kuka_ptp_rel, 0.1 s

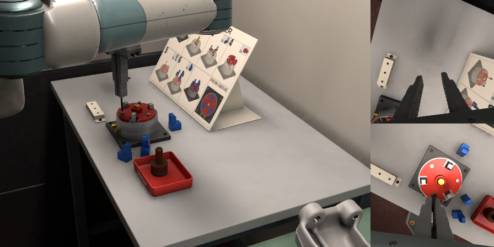R joints 86 -4 -99 95 -95 82 -89, 475 157 142, 0 0 -100, 15 -99 0, 4. L joints 83 54 -91 93 85 -83 -32, 629 380 148, 0 0 -100, 95 30 0, 39. Torso joints 835. Base. Camera -148 -961 735, 53 70 -48, 80 -60 1

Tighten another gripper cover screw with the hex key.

R: PTP_REL {A1 0.28, A2 -0.20, A3 -0.26, A4 -0.23, A5 0.28, A6 -0.30, A7 -12.00}
R: GRIP(0.0)
